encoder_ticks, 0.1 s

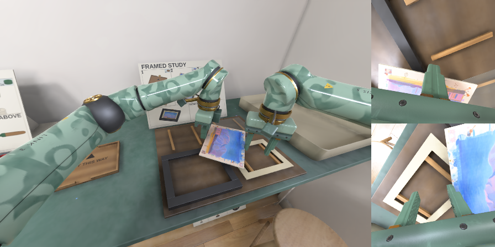R joints 120 29 -90 90 -121 117 29, 593 -131 65, 0 -1 -100, 12 99 -1, 50. L joints 112 12 -78 74 -140 129 99, 618 47 64, 1 1 -100, 99 -11 1, 0. Torso joints 124. Base. Camera 259 22 368, 79 21 -58, 26 -97 0
3413,2376,1026,3070,668,3377,2379,50,3321,2186,1164,2895,460,3513,3178,0,124,0,0,2048

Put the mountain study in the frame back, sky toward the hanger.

3411,2374,1032,3070,670,3372,2381,52,3318,2184,1169,2895,463,3509,3179,0,124,1,-2,2060
